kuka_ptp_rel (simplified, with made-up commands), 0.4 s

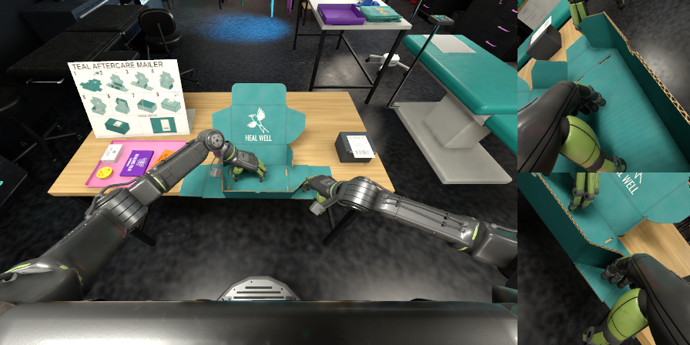R joints 34 57 -66 119 27 -54 46, 409 -188 832, 0 -1 -100, 93 38 0, 76, tips 15 1 124, 21 92 126, 4 93 125, -13 93 122, -28 95 107. L joints 47 19 -56 68 78 -66 -58, 506 36 816, 1 -1 -100, -3 100 -1, 80, tips 14 2 124, 21 -94 125, 4 -92 124, -13 -95 122, -28 -96 107. Torso joints 472. Base. Head 0 54. Camera 94 -2 1431, 58 0 -81, 0 -100 0

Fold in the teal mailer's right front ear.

R: PTP_REL {A1 1.26, A2 -11.09, A3 1.24, A4 -2.04, A5 -5.41, A6 -12.49, A7 7.82}
R: GRIP(76.2)
R: SET_index({index_x -1.0, index_y 0.5, index_z -0.9})
R: SET_middle({middle_x 0.4, middle_y -1.3, middle_z -0.2})
L: PTP_REL {A1 -0.02, A2 0.04, A3 -0.02, A4 0.14, A5 -0.05, A6 0.01, A7 0.11}
L: GRIP(78.5)
